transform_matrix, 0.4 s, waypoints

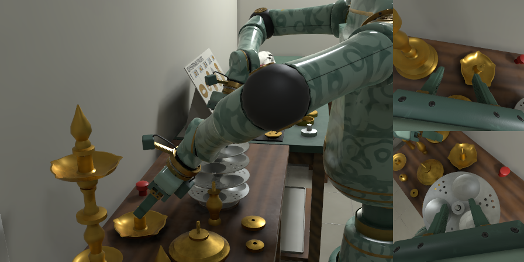R 416 26 175, 27 46 -84, 86 -51 -1, 43. L 520 284 117, 64 -5 -77, -8 -100 0, 60. Base. Camera 186 1117 593, 24 -91 -33, -97 -24 -4
right matrix: 0.432 0.861 0.268 0.416 0.726 -0.508 0.463 0.026 0.535 -0.005 -0.845 0.175; gripper: 0.043
left matrix: 0.763 -0.081 0.642 0.520 -0.063 -0.997 -0.051 0.284 0.644 -0.001 -0.765 0.117; gripper: 0.060
base: 0.000 0.000 0.000

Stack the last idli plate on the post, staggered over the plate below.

right matrix: 0.436 0.859 0.270 0.408 0.724 -0.513 0.461 0.011 0.534 -0.006 -0.845 0.187; gripper: 0.044
left matrix: 0.768 -0.125 0.628 0.534 -0.098 -0.992 -0.077 0.267 0.633 -0.003 -0.774 0.119; gripper: 0.074
